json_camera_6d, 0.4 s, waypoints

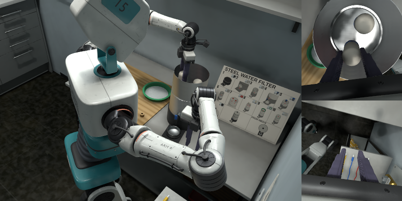R 170 177 1089, -5 75 66, 84 39 -38, 32. L 167 -125 1398, -5 75 66, 13 66 -74, 46. Base. Camera 1119, 5 -75 -66
{"right": {"position": [0.170, 0.177, 1.089], "rotation": [0.543, -0.533, 0.649, 0.838, 0.393, -0.378], "gripper": 0.032}, "left": {"position": [0.167, -0.125, 1.398], "rotation": [0.990, -0.049, 0.136, 0.134, 0.664, -0.736], "gripper": 0.046}, "base": [0.000, 0.000, 0.000]}

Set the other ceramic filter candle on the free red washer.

{"right": {"position": [0.170, 0.176, 1.090], "rotation": [0.540, -0.545, 0.641, 0.840, 0.391, -0.375], "gripper": 0.032}, "left": {"position": [0.168, -0.124, 1.401], "rotation": [0.990, -0.051, 0.135, 0.134, 0.663, -0.736], "gripper": 0.036}, "base": [-0.001, 0.000, 0.000]}
